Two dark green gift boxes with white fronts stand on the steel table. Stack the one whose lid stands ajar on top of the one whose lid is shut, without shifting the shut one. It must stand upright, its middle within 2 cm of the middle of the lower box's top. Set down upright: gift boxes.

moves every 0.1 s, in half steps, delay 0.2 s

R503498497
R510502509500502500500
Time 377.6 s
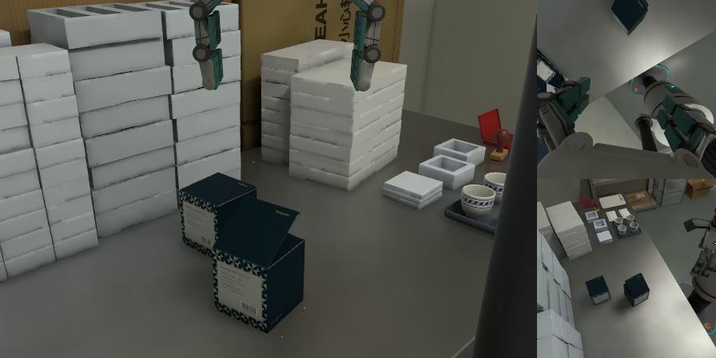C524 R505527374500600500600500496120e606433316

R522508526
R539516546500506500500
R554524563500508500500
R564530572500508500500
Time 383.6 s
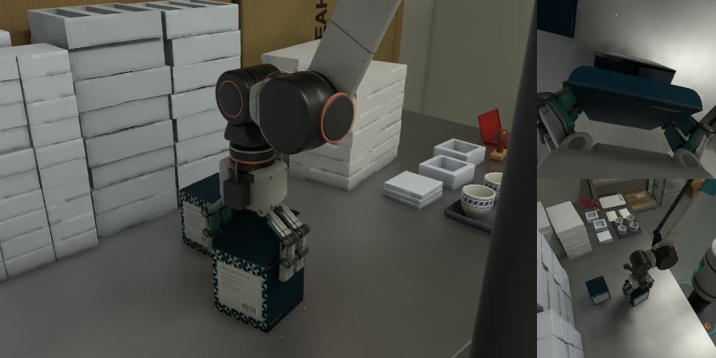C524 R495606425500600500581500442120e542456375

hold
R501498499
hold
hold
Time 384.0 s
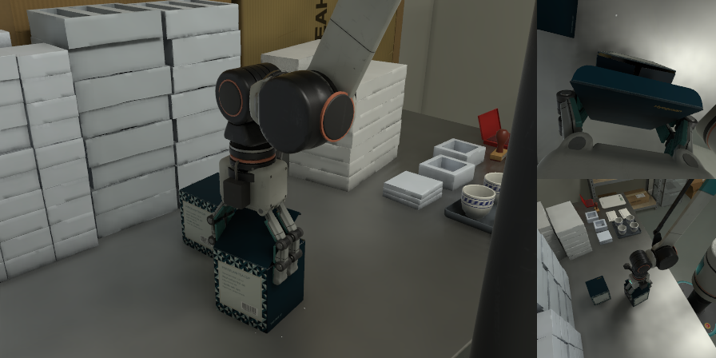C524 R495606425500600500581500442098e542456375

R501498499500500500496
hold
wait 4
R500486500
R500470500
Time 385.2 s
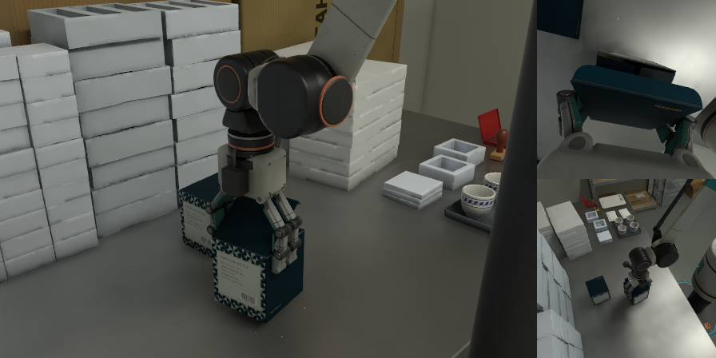C524 R495597426500600500581500442098e548450370

R485404537500504500500
R480412552501504501500
R475428566501506501500
R469442578500506500500
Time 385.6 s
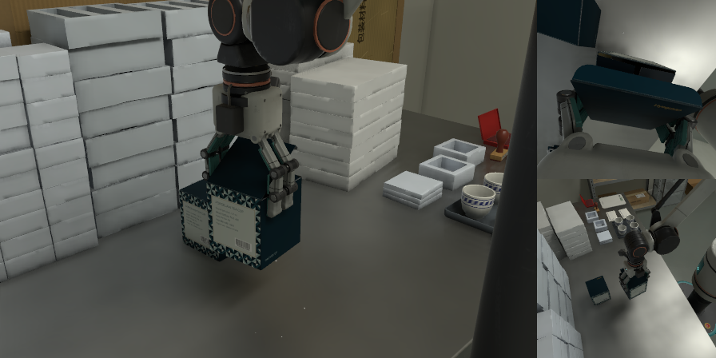C524 R492577433500600500580500440098e555444364

R466462588500506500500
R463478594501506501500
R462494595
R463508591503504500500
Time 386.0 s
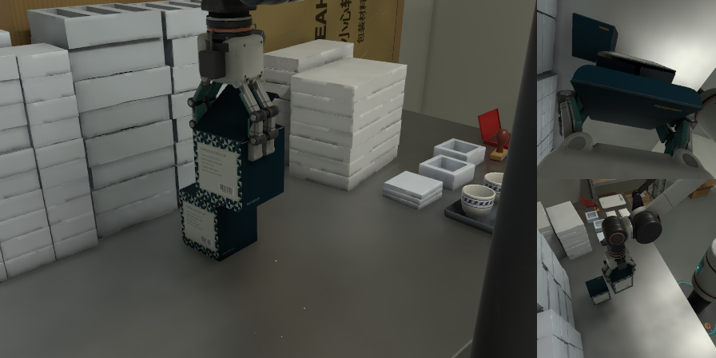C524 R485566451500600499577499436098e551450372

R468520579503504500500
R476526562
R485524540503502503500
R492516523
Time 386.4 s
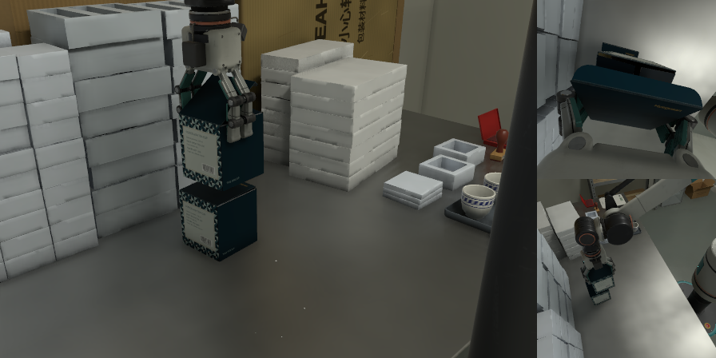C524 R477569470501600499575499434098e544461384

R498506509
hold
R501498499
hold
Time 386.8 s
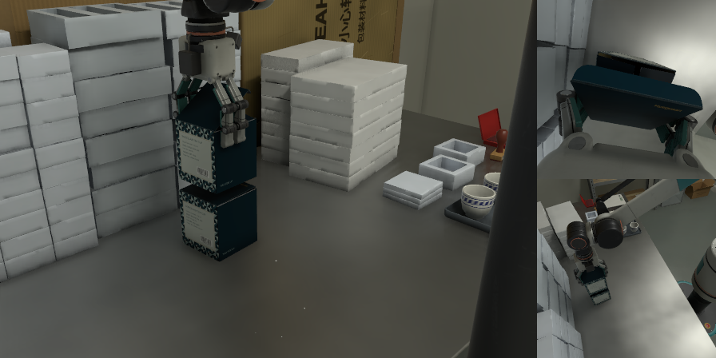C524 R475573474500600500575500433098e543464386

R501498499
R501506499
R500516497
R500516497
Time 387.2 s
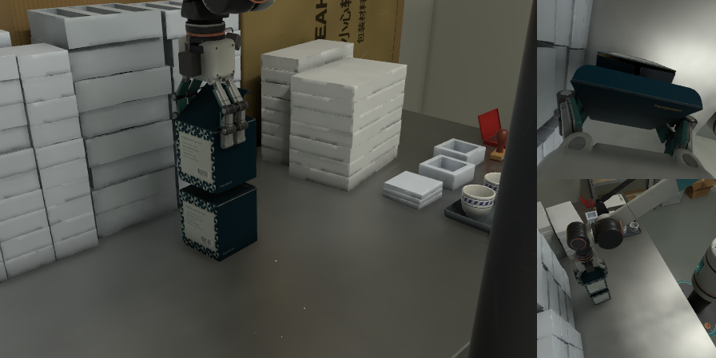C524 R475574475500600500575500433098e543464386

R501510499499498499500
R501504499
R501502499500500500500
R503500497
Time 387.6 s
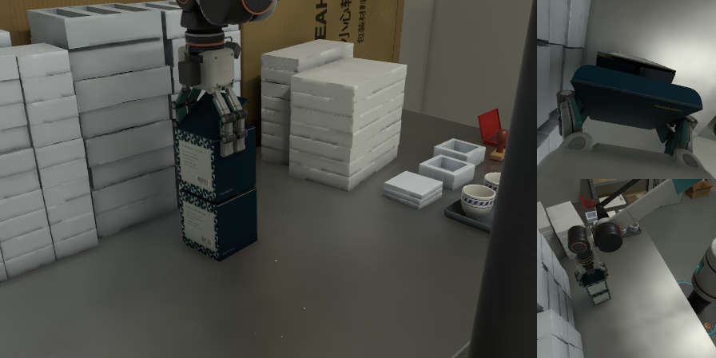C524 R475577475500600499575499434098e542466388

hold
R503498497
R501500499
hold
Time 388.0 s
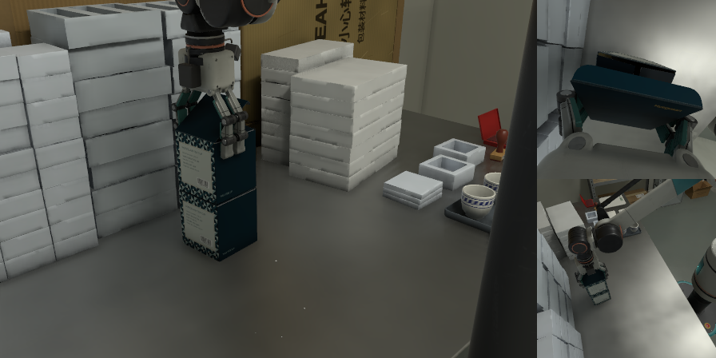C524 R475578474500600500575500434098e542466388

hold
hold
R503496497500500500522
hold
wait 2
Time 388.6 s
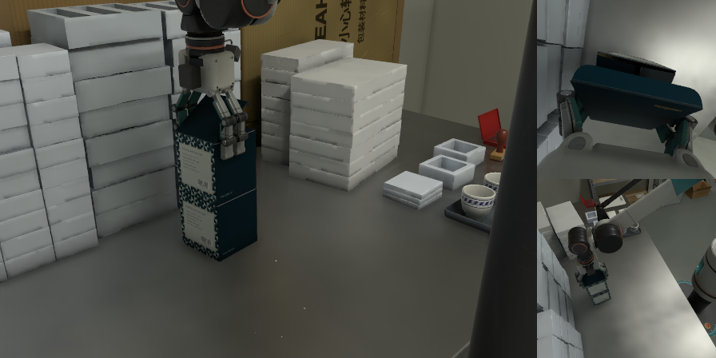C524 R475578474500600500575500434099e542466388

hold
hold
R501488499
R501472499
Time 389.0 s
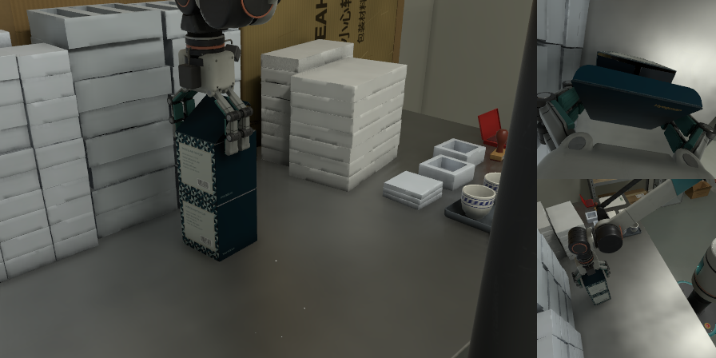C524 R475578474500600500575499434120e542466388

R503448497501502501500
R504424496
R507406493
R508398491
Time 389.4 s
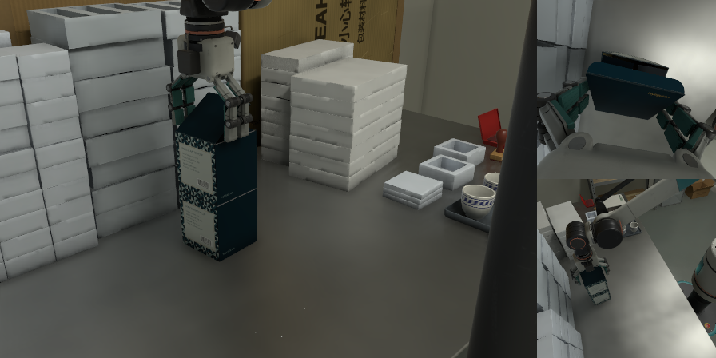C524 R475568474500600500574500433120e544462385

R513404482
R520418472
R523440466
R524466468
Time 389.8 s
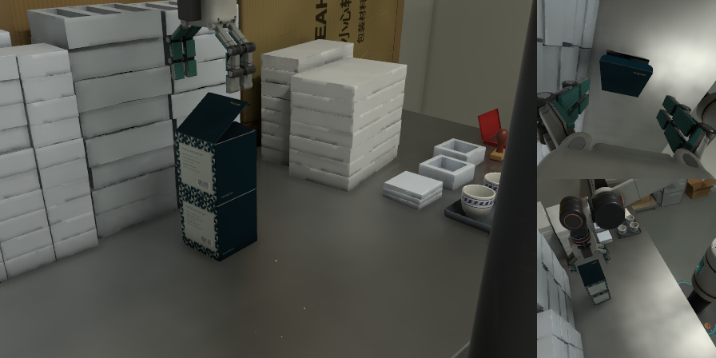C524 R478548471500600500574500433120e550454377

R517484478
hold
R503496497
hold
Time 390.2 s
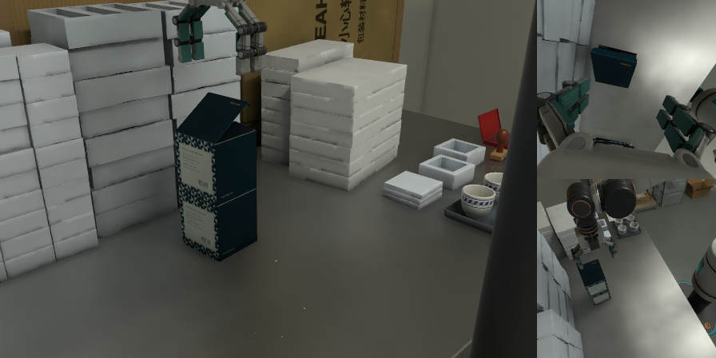C524 R481543466500600500575500433120e553450373

hold
hold
hold
hold
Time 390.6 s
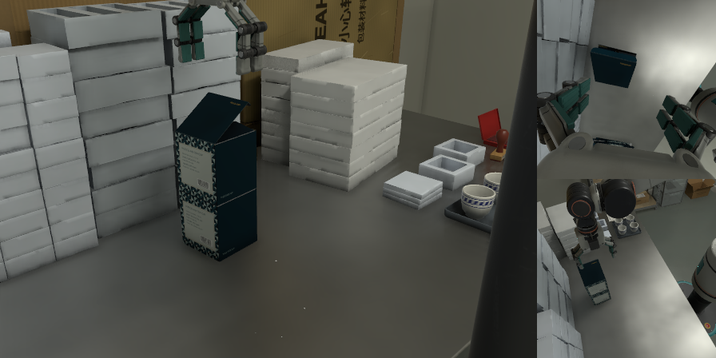C524 R481543466500600500575500433120e553450373

hold
hold
hold
hold
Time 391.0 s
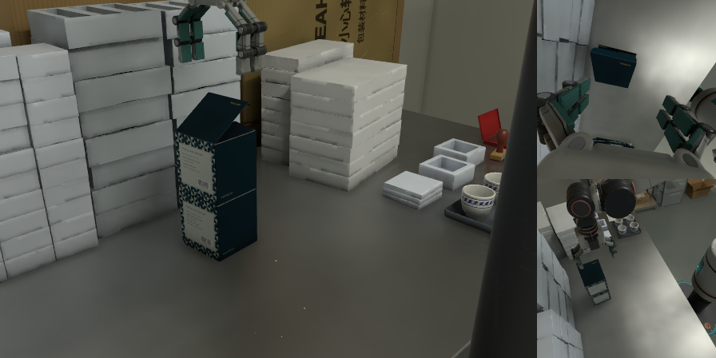C524 R481543466500600500575500433120e553450373

done
